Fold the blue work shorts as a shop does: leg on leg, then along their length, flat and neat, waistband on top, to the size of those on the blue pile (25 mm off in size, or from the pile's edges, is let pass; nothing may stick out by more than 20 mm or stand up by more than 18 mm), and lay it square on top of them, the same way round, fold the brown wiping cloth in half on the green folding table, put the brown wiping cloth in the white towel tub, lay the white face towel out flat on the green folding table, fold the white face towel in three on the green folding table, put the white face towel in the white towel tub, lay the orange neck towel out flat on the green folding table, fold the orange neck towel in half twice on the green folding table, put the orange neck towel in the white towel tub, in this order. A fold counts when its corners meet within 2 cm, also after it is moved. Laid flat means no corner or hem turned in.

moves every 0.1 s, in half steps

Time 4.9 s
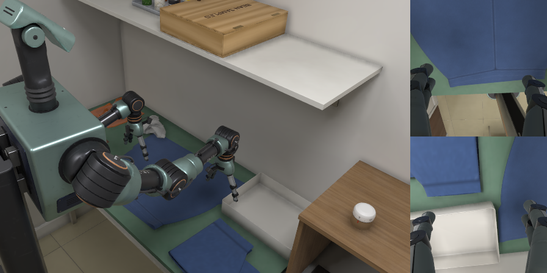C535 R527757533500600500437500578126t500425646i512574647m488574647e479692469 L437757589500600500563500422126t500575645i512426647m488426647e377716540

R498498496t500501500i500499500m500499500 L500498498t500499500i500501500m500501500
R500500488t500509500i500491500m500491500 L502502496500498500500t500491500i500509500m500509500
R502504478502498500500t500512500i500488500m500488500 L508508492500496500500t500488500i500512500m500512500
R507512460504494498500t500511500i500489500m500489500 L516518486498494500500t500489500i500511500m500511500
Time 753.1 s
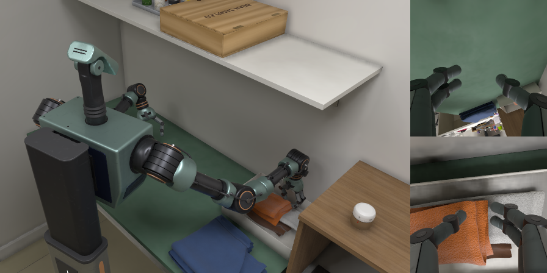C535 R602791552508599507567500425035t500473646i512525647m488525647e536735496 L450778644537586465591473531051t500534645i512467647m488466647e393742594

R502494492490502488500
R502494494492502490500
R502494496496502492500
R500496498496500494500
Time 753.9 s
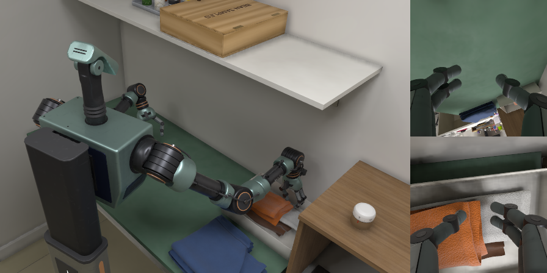C535 R604790550516599500565489425035t500473646i512525647m488525647e535737497 L450778644537586465591473531051t500534645i512467647m488466647e393742594

hold
hold
R498502498
R498506500
R498508500
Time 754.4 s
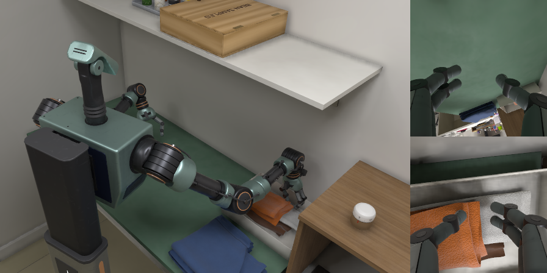C535 R604791550516599500565489425035t500473646i512525647m488525647e535737497 L450778644537586465591473531051t500534645i512467647m488466647e393742594

R498506500
R498506498
R498504498
R498502498
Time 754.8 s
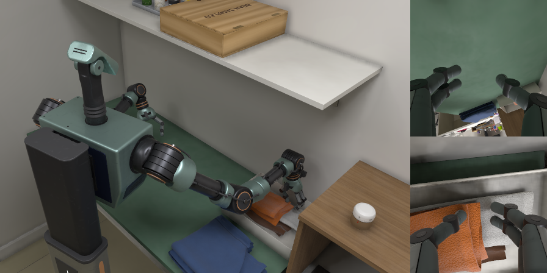C535 R604792550516599500565489425035t500473646i512525647m488525647e534737498 L450778644537586465591473531051t500534645i512467647m488466647e393742594

R500498496
hold
R500498496
R502498494
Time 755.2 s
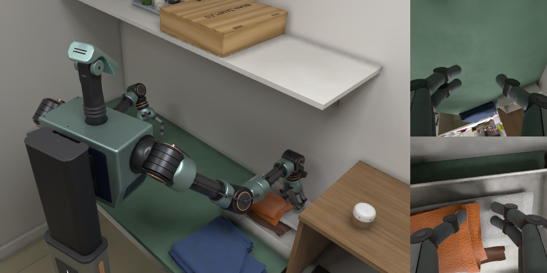C535 R605793550516599500565489425035t500473646i512525647m488525647e535737497 L450778644537586465591473531051t500534645i512467647m488466647e393742594

hold
hold
R498496498
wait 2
R494498502
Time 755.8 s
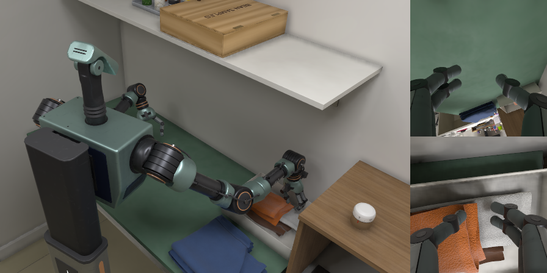C535 R605793550516599500565489425035t500473646i512525647m488525647e535737497 L450778644537586465591473531051t500534645i512467647m488466647e393742594

R492496504
R492498504
R494502502
hold
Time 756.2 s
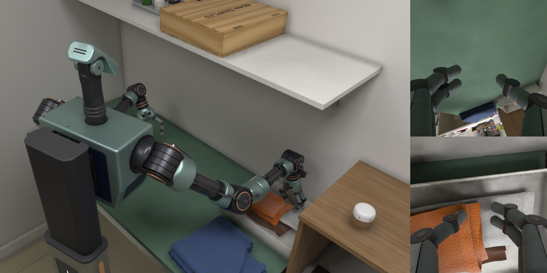C535 R604793550517599500565489425035t500473646i512525647m488525647e534738498 L450778644537586465591473531051t500534645i512467647m488466647e393742594

R498500500
R498500498
R500498496
hold
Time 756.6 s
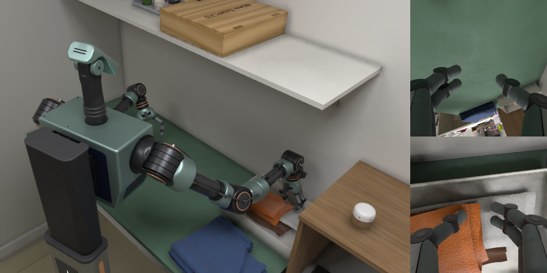C535 R604794550516599500565489425035t500473646i512525647m488525647e534738498 L450778644537586465591473531051t500534645i512467647m488466647e393742594

R502496496
R502496494
hold
hold
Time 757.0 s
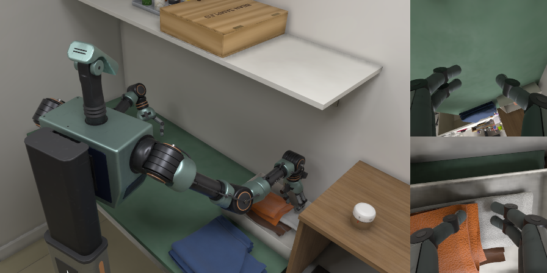C535 R605794550516599500565489425035t500473646i512525647m488525647e535737497 L450778644537586465591473531051t500534645i512467647m488466647e393742594

R498498498
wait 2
R500498496
hold
R502498496
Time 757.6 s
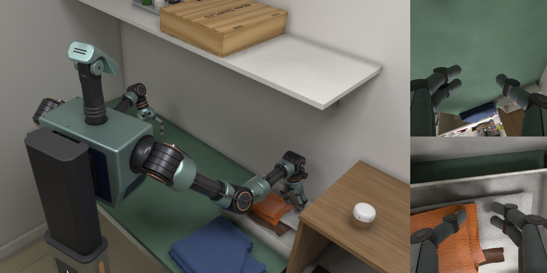C535 R605794549516599500565489425035t500473646i512525647m488525647e535737497 L450778644537586465591473531051t500534645i512467647m488466647e393742594

R502498496
R502496494
hold
R500498494
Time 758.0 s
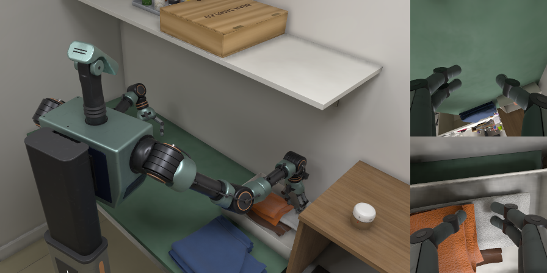C535 R606794549516599500565489425035t500473646i512525647m488525647e535737497 L450778644537586465591473531051t500534645i512467647m488466647e393742594

R500498496
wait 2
R498498498
hold
R498496498
R498492500
